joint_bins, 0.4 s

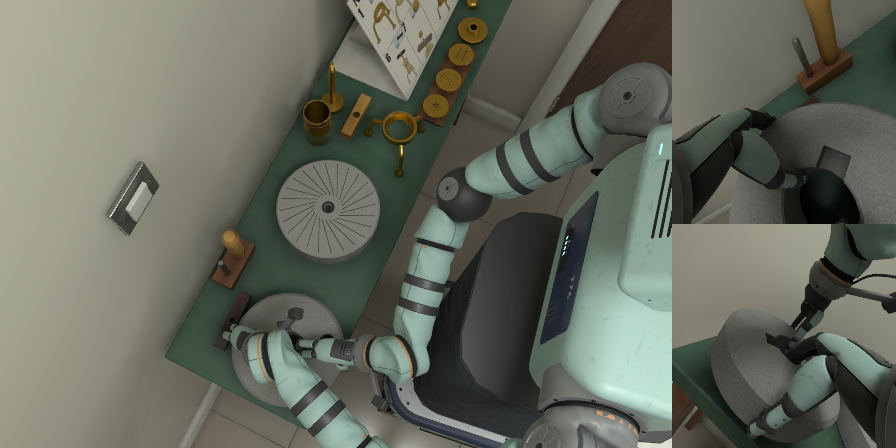R joints 49 -10 -91 63 17 -89 137, 383 176 823, 28 14 -95, 96 -1 28, 71, tips 12 -12 102, 18 70 106, 4 72 105. L joints 27 24 -28 81 49 -80 56, 498 176 826, -23 -14 -96, -97 1 23, 67, tips 12 -13 105, 19 -93 101, 3 -93 103. Torso joints 355. Camera 309 298 2119, 9 -28 -95, -95 -31 0

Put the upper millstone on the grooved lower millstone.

129 129 129 130 129 128 126 176 128 128 128 128 128 128 128 128 128 128 128 129 129 129 127 128 166 128 128 128 128 128 128 128 128 128 128
